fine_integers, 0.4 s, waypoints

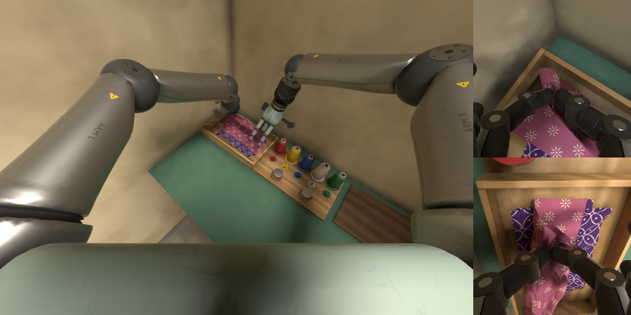R 634 -127 912, 1 23 -97, -81 57 13, 0, tips 0 -10 144, 23 77 145, 0 5 144, -23 77 145. L 793 35 908, 66 4 -75, -15 -97 -19, 0, tips 0 11 143, 23 -78 145, 0 -4 145, -23 -78 145. Base. Head 0 56. Camera 125 0 1456, 56 0 -83, 0 -100 0
63364,-12655,91233,-13712,26773,3057,0,0,-1038,14367,2303,7708,14475,0,465,14415,-2303,7718,14469,79280,3504,90792,-28126,3172,-10557,0,0,1071,14342,2303,-7784,14544,0,-430,14454,-2303,-7798,14513,0,0,0,8,9769

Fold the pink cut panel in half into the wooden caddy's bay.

61172,-10737,88416,-14068,27259,5411,40,0,114,13846,2303,7716,14467,0,-1154,13583,-2303,7800,14434,77237,5357,88284,-26582,5607,-9518,0,0,-47,13798,2303,-7776,14550,0,1282,13500,-2303,-7830,14465,-4,15,1,6,9770
